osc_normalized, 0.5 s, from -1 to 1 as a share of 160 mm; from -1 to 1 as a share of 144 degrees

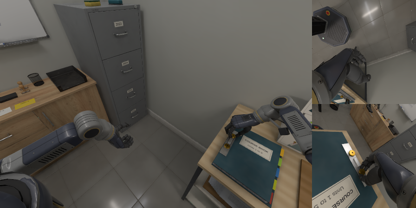R 562 -308 47, 0 0 -100, 0 100 0, 16, tips 14 31 124, 24 62 125, 6 62 124, -9 40 58, -21 40 53. L 446 217 102, 83 -34 -43, 43 -9 90, 47, tips 15 -16 124, 21 -78 125, 4 -78 125, -13 -78 122, -28 -80 109. Base. Camera 116 15 596, 73 14 -66, 19 -98 0

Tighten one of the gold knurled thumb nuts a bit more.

[-0.005, -0.002, -0.007, -0.001, 0.002, -0.277, 0.99, 0.000, 0.016, -0.009, 0.000, -0.006, -0.003, -0.002, -0.009, -0.004, -0.004, 0.015, -0.015, -0.001, 0.004, -0.007, -0.002, 0.000, 0.001, 0.000, 0.000, 0.000, 0.02, 0.000, 0.000, 0.000, 0.000, 0.000, 0.000, 0.000, 0.000, 0.000, 0.000, 0.000, 0.000, 0.000, 0.000, 0.000, 0.000, 0.000, 0.000]
